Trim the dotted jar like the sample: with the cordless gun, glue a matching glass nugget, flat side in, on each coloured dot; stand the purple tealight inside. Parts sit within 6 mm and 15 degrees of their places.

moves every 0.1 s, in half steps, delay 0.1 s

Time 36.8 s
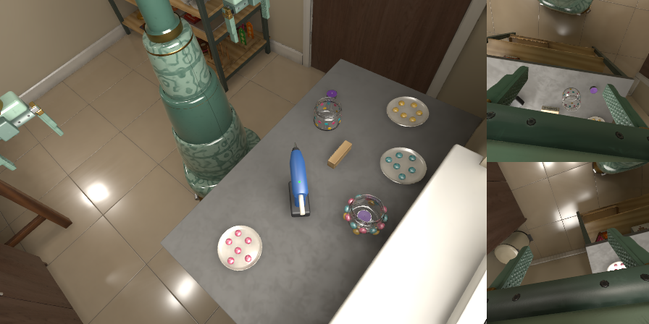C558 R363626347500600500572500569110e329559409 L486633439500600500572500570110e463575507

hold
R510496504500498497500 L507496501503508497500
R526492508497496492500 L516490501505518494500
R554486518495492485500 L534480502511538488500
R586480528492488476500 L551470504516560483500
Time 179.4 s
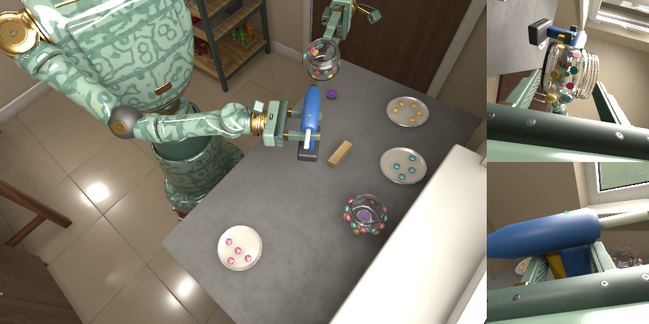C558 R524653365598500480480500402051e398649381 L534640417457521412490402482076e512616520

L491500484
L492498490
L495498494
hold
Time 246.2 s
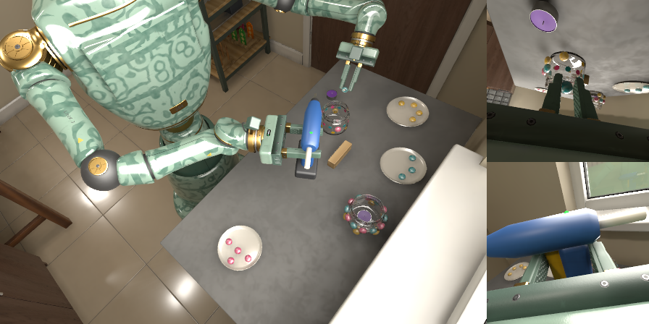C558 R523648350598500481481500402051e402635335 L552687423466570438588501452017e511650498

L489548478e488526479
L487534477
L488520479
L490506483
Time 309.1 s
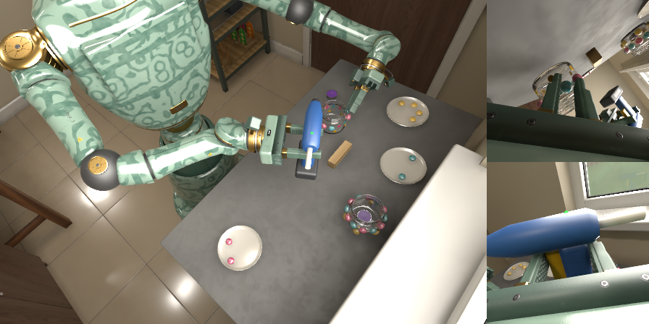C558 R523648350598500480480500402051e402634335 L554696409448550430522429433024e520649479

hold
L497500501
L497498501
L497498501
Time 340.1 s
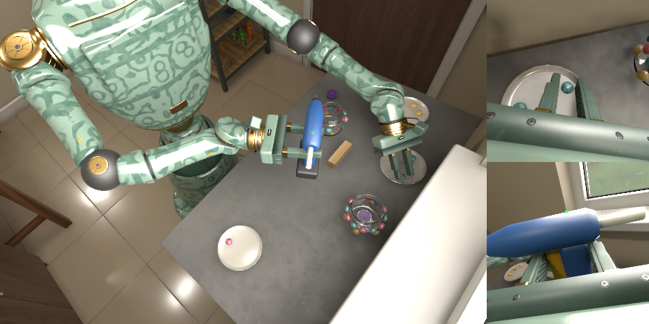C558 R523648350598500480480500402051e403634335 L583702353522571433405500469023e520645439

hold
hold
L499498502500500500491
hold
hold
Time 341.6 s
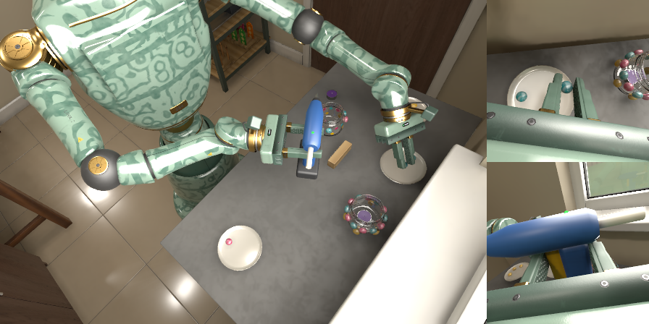C558 R523648350598500481481500402051e403634335 L580686355521577439412488455018e525643446

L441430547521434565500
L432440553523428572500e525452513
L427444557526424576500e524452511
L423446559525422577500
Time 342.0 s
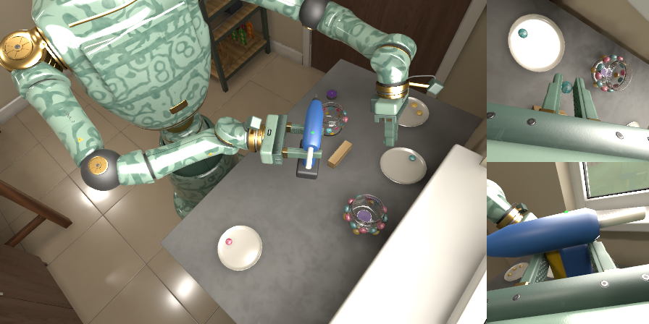C558 R523648350598500481481500402051e403634335 L568672365507591459456466417017e530635451

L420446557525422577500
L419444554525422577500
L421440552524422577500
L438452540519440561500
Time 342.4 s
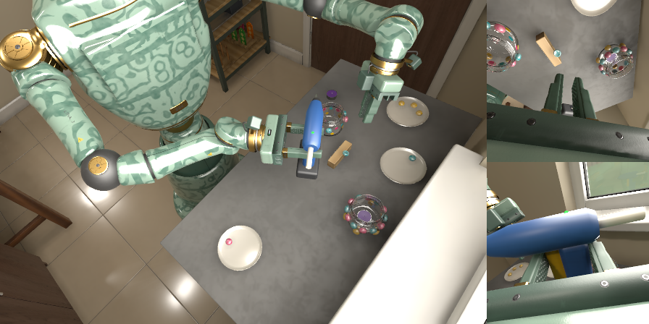C558 R523648350598500481481500402051e403634335 L552661377475592470526476407014e533629455

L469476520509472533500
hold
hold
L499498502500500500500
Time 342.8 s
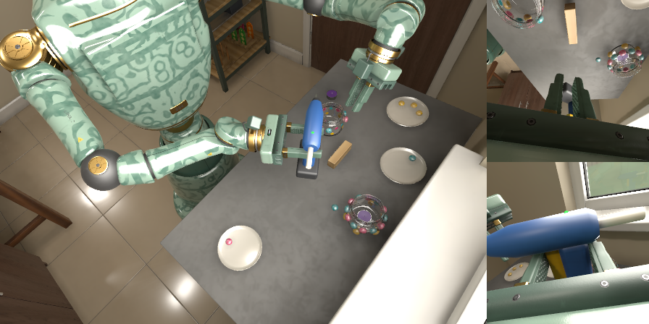C558 R523648350598500481481500402051e403634335 L546657381462587469548490413014e533630458

R499498502 L499498502
hold
R496498499 L498502496501502496529
R487494494 L495508489499508487500
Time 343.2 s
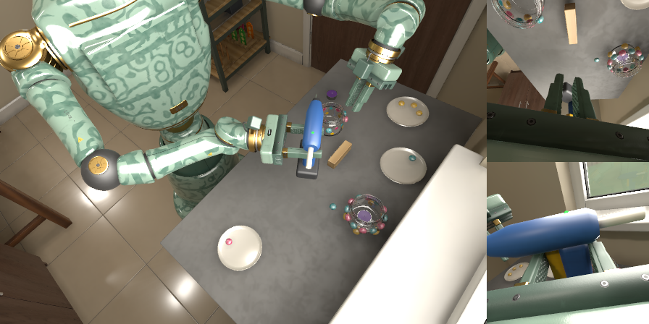C558 R523648350598500481481500402051e403634335 L546657381463588469548490413014e533630458

R474490485500502500500 L493516478499518477500
R460484473500504500500 L488528460497530462500
R447478461500504500500 L486536447497538447500
R430472447498506499500 L484542435497544437500e497496466
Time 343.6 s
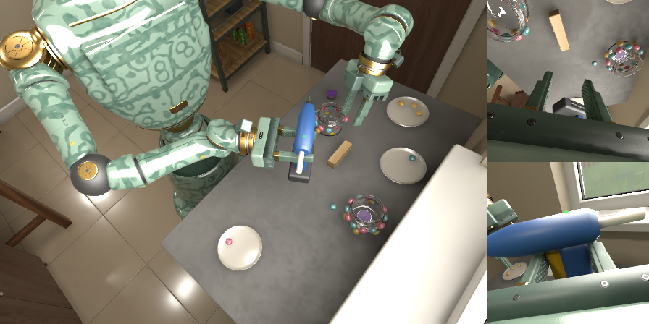C558 R517646346598501479479500402051e398633332 L544662374478594473530480407043e533630455

R417468441499508497500 L483544430498548433500e502482465
R412466437501508498500 L482544427497550430500e503472463
R412466434500508500500 L483542425495552429500e502470458
R413466436500508500500 L482540424494552431500e498468450
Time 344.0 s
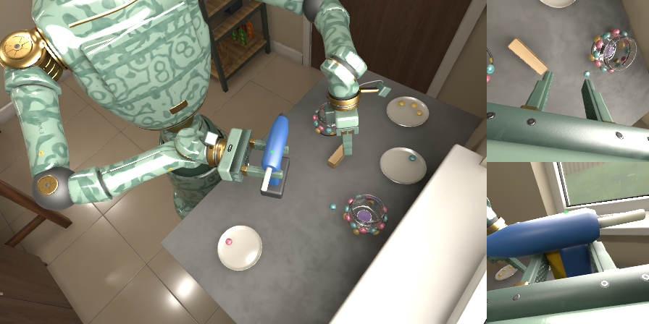C558 R499640333596500474474500404051e382630323 L541672359516595473484475405043e532628447

R421470441500508500500 L482540427496548434500e492474444
R438474453498506499500 L482540434497540444500e487474440
R452480464498506499500 L482542442497534454500e486456432
R465484473 L486546449496528463500e479444425
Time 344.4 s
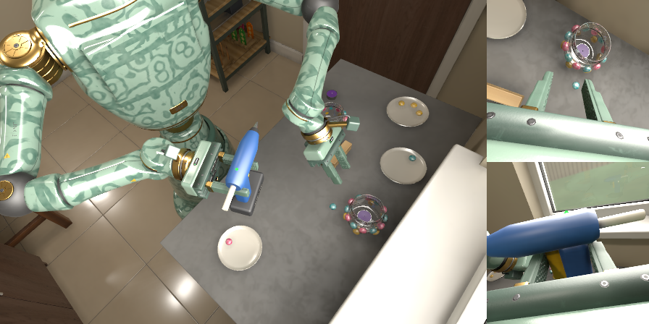C558 R484634322595500469469500405051e365624318 L537681344544581461445489417043e531622435

R474490482501502498500 L489548459498520472500e470452424
R485492490 L492538470498512482500e470472438
L495526482500506490500e477490463
R501496503 L497512493e488496482
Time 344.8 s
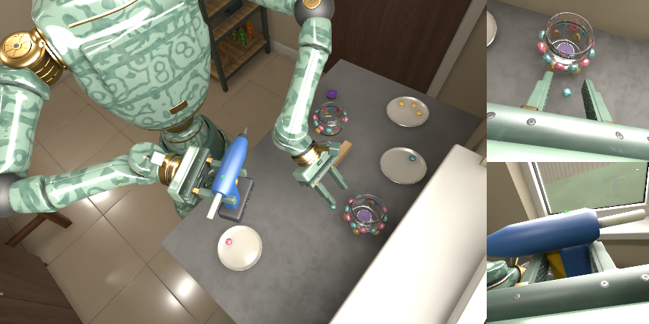C558 R479633318595500468468500405051e358622318 L535690336552571453434500425043e525613420

hold
L499498502
hold
hold
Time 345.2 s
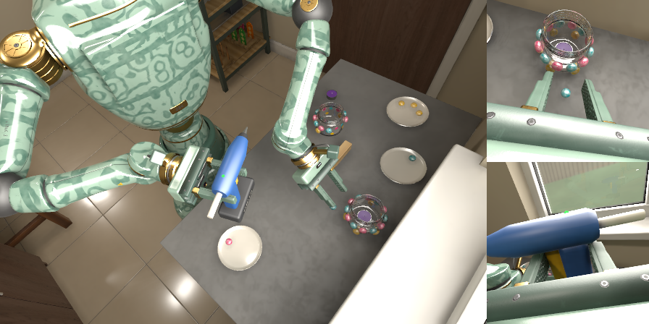C558 R480633319595500467467500405051e358622318 L534691335553571453433500425043e524612418

hold
L499508502500500500480
L498518499e493508493
L495530497500502500500e487512487
L493540495e484516481
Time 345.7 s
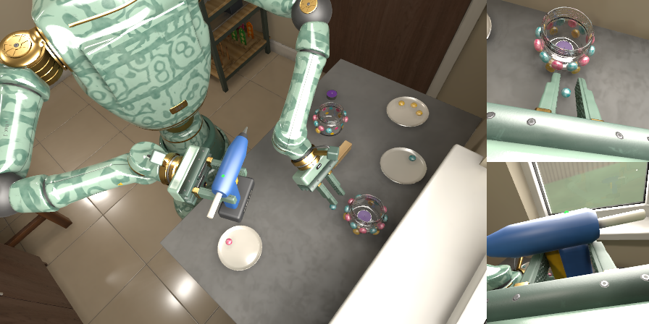C558 R480633319595500467467500405051e358622318 L534693335553571453433500425023e523613417

L496542499e482518483
L497534501e486516488
L497522501e490512490
L499516502e493508493
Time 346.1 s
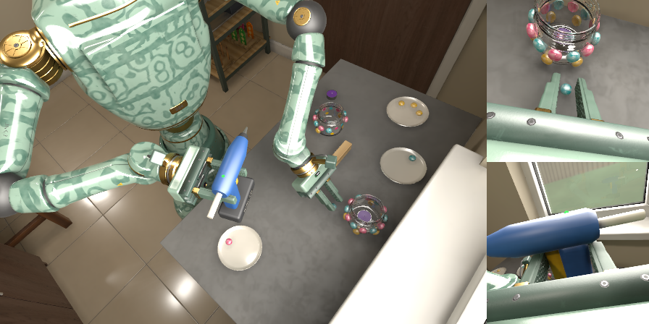C558 R480633318595500467467500405051e358622318 L534701334552571453433500426023e519617414

L500506500
hold
hold
L499498502500500500488
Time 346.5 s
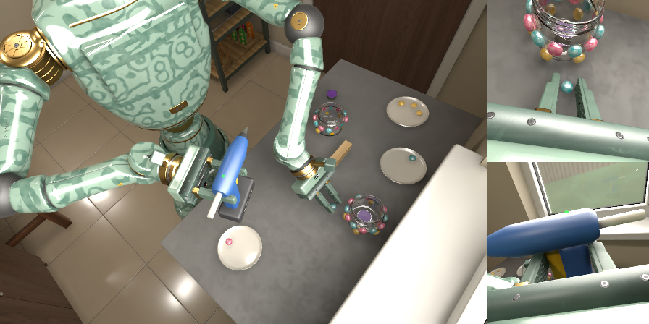C558 R480633319595500467467500405051e358622318 L534704334552571453433500426023e518618413

hold
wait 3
L500498500500500500494
hold
hold
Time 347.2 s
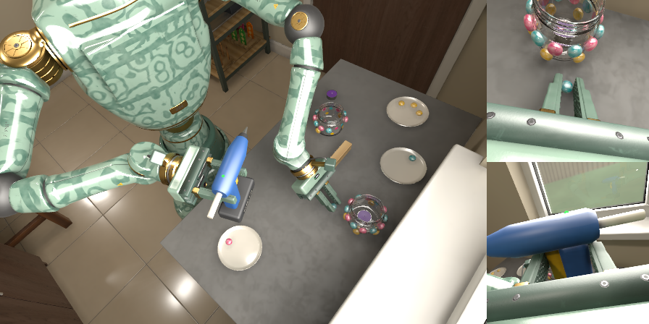C558 R480633319595500467467500405051e358622318 L534704334552571453433500426017e518618413

L499498502
L499494502
L499484502
L498464503496498502500
L498440506493496507500
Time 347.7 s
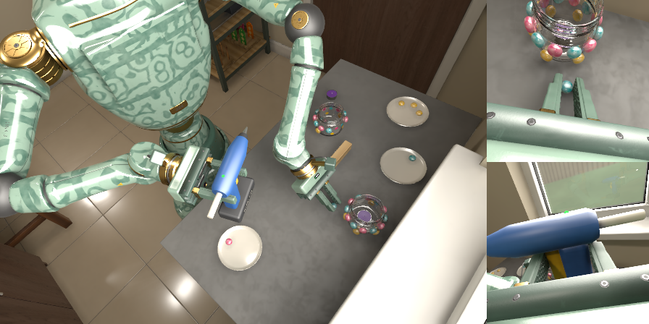C558 R480633319595500467467500405051e358622318 L534702334552571453433500426017e519617413

R504498505 L500420514485490514500
R512500511 L499404523476484525500e547444559
R527506521500498500500 L497402539466476539500e555454589
R541512533500496500500 L495410557459468557500e558476620
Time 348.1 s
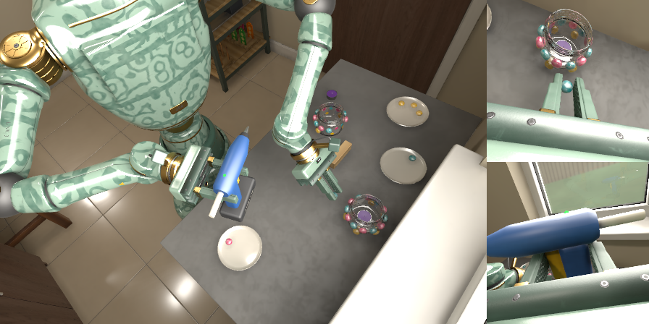C558 R481633319595500468468500405051e360623318 L533687337548571448439485422017e526607421

R557518544500494500500 L493422573454462570500e552496643
R571524556500494500500 L493432585455458580500e539510655
R581526563500492500500 L492434589462456588500e524506660
R586528566500492500500 L491436591471456592500e506500650
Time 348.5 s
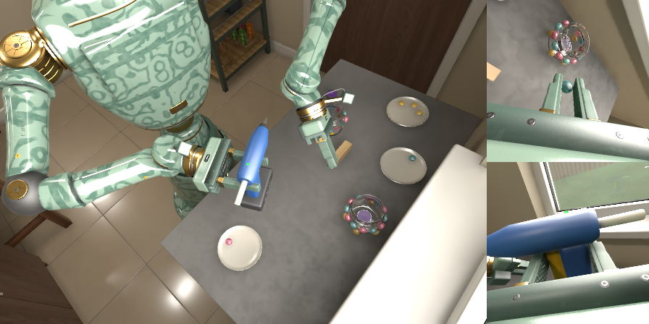C558 R493637328596500471471500404051e372627320 L532670351529571436479440423017e537605450

R586528566500492500500 L490436593480454596500e493492641
R583528567500492500500 L490436593489456597500e483484624
R575528561501492503500 L490436593498456598500
R564520549501494503500 L490436593506456597500
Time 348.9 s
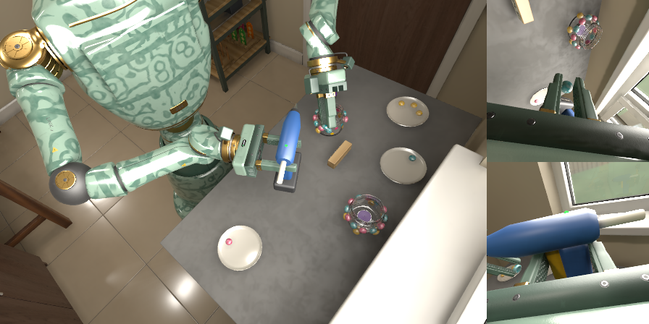C558 R511644341597499477477500403051e391632327 L530656371502572430548438438017e537603479

R546514536500496500500 L487442579513460587500
R529508525 L485450557516468572500
R515504513502498501500 L485466529515478552500
L484482499510488528500
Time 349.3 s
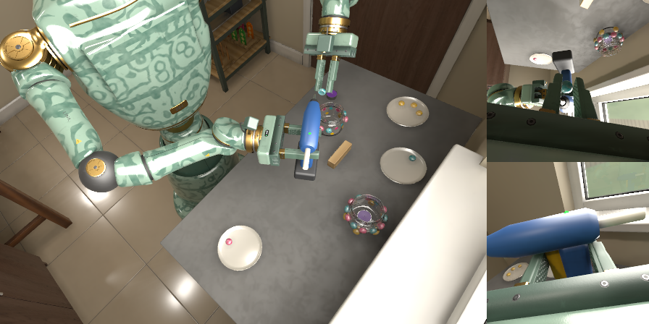C558 R522647350598500480480500402051e402635335 L528644387478571433588486455017e532602495

L485492483504494512500
L488496482502498504500
L493498488
R499498502
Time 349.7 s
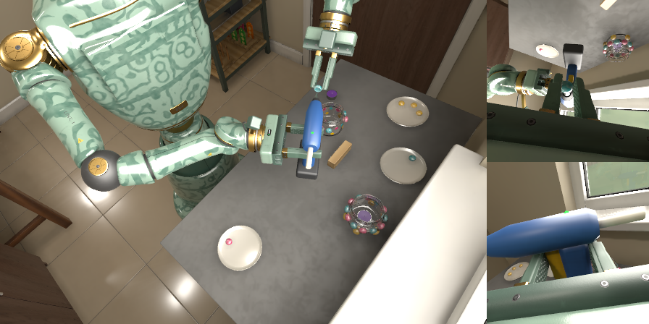C558 R523648350598501481481500402051e402634335 L525642385472570435592500460017e533601493

hold
hold
hold
L500498500
R500498500500500500490 L500496500
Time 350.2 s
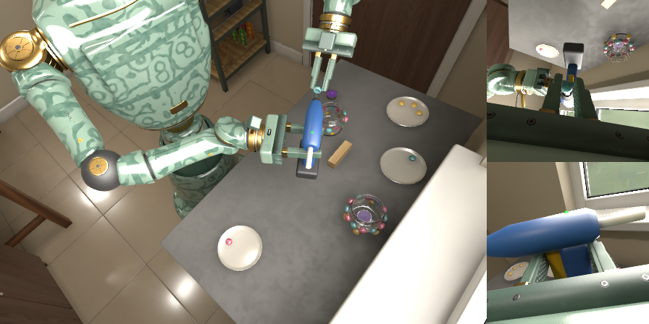C558 R523648350598501481481500402051e402634335 L525642385472571435592500460017e533601492

R500498500500500500490
R499498502500500500490
hold
hold
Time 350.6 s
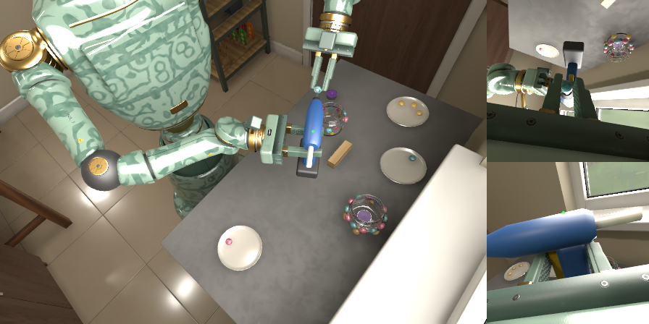C558 R523648350598501481481500402045e402634335 L525641384472571435592500460017e533601492

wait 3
R497498501499500497510 L502500508
R499498502499500497504 L505504518502500501500
R499496502500500500500 L512516535505500506500
R499496502 L518532551511498515500
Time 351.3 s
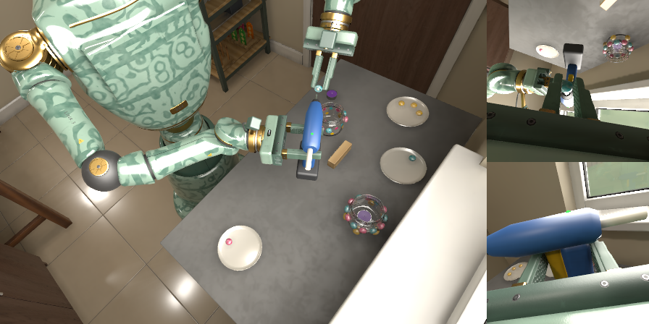C558 R523648350598500480480500402052e402635335 L525642386472571435592500460017e533601493

R500496500 L524556567519498525500
L527574574523498533500
L528584580525496541500
L528588582524494546500
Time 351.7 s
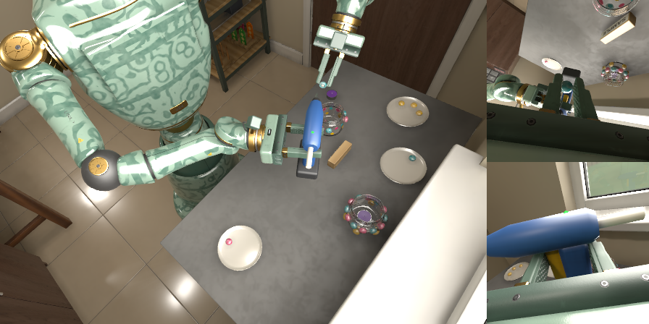C558 R523648350598500480480500402050e402635335 L531653399460572443590521463017e530603498

L528586580520490548500
L528584575515484549500
L529578568507478543500
L527568560502476536500
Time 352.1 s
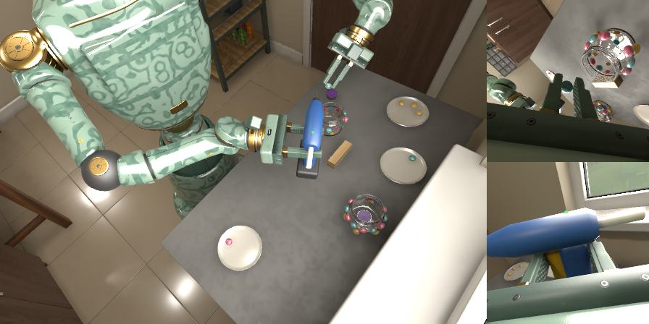C558 R523648350598500480480500402050e402635335 L537671416440562450579556475017e531606496

L521550544500480522500
R497498501 L512532528500486510500
L504514512501494503500
hold
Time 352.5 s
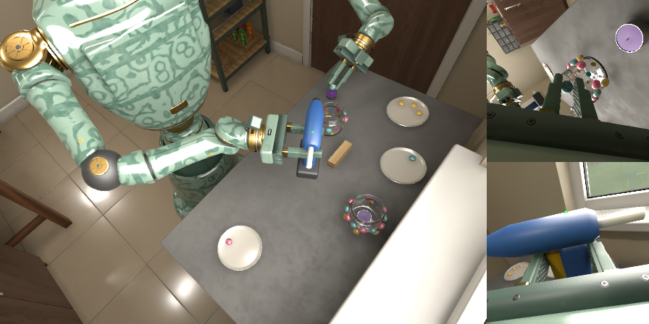C558 R523648350598500480480500402050e402635335 L542683425437550441570570486017e532611493

L500500500
hold
hold
L497508498
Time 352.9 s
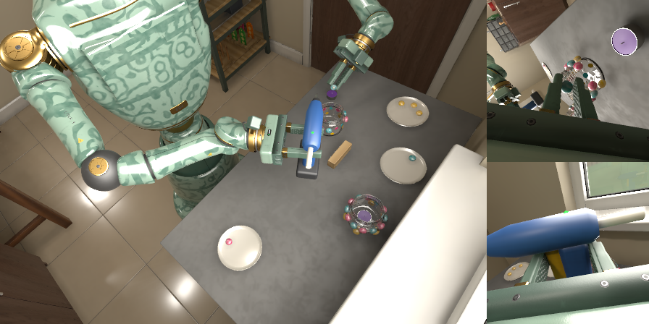C558 R523648350598500480480500402050e402635335 L542683426437550441570570486017e532611493

L495522494e508508481
L495542487499500502500e509514465
L495554479e509528458
L491550477
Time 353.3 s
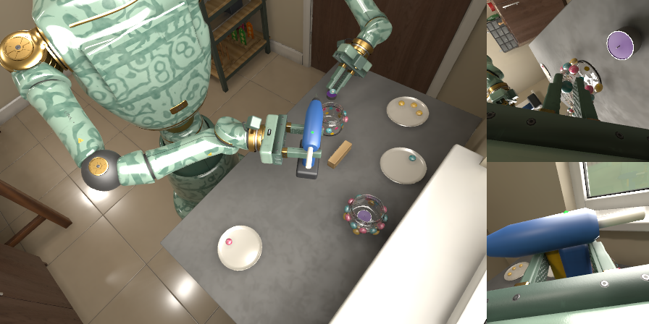C558 R523648350598500480480500402050e402635335 L542688424437550440569571486017e533613489

L493536475
L494518477
L496508481
L496502488
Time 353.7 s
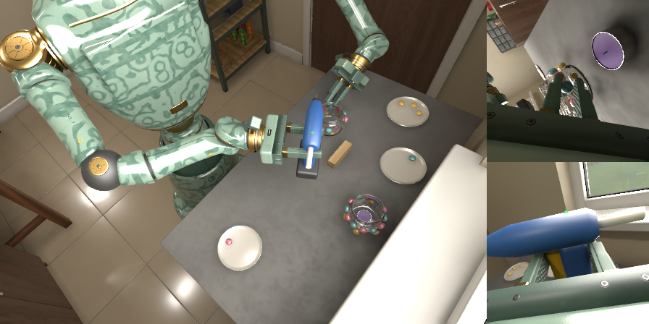C558 R523648350598500480480500402050e402635335 L540697419437549440569571486017e534618482

L496498492
L497498493
L499498494
L499498494
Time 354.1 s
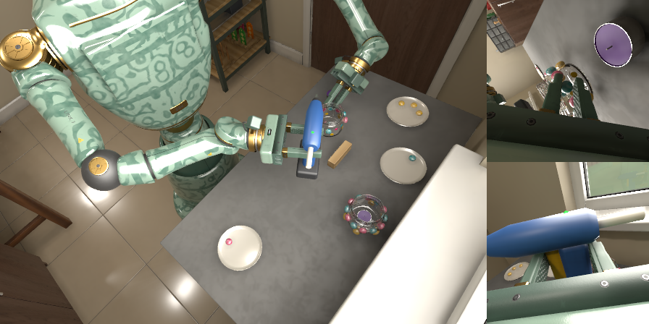C558 R523648350598500480480500402050e402635335 L540697417437550440569571486017e534619481

L498498496500500500510
L498498496500500500507
hold
L498498499
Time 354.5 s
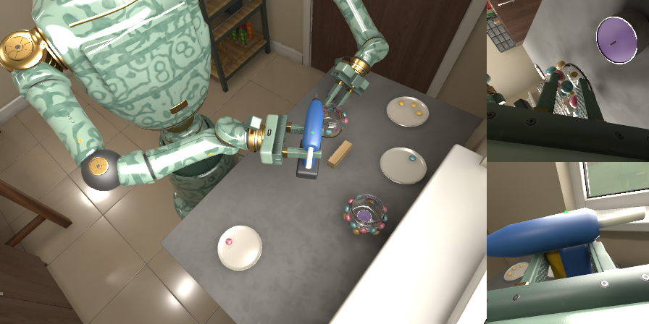C558 R523648350598500480480500402050e402635335 L540697416437550441569571486027e535619481

L498498499
hold
hold
L500498500
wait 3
L499498504
L500498510
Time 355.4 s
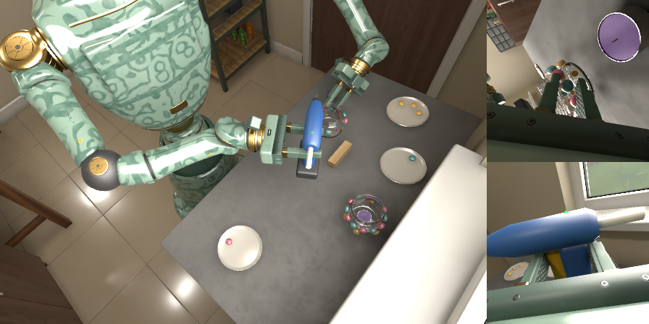C558 R523648350598500480480500402050e402635335 L540697415437550441569571486024e535619480

L500496517
L502492521498500496500
L505472525494504491500
L508452527491508484500
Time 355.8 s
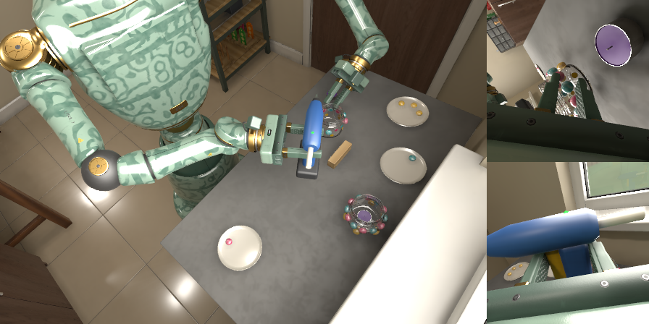C558 R523648350598500480480500402050e402635335 L540696418437550440570570485024e534618483

L514436522483514471500
L521432512475520459500
L535448502470528445500
L551468493466534433520
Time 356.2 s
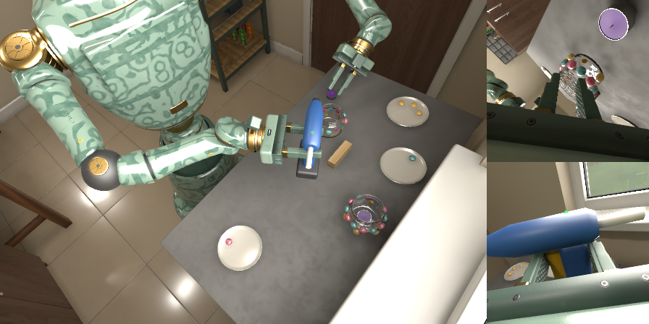C558 R523648350598500480480500402050e402635335 L543684423442555440580552471024e532610493

L561486486463540426500
L567498483465542423500
L570504483468544420500
L570502483471546419500
